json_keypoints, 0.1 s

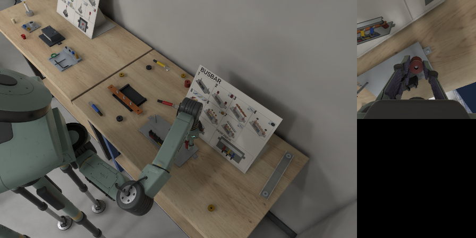R 662 -127 74, 0 0 -100, -17 -99 0, 29. Base. Camera 368 -636 1086, 25 52 -82, 90 -43 0
{"arm": {"points": [662.1, -127.0, 193.6, 666.4, -103.0, 73.5, 657.9, -151.7, 73.7]}, "base": [0.0, 0.0, 0.000]}

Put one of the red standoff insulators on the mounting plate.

{"arm": {"points": [664.1, -127.2, 190.6, 667.5, -108.4, 70.6, 660.8, -146.7, 70.7]}, "base": [-0.1, 0.0, 0.000]}
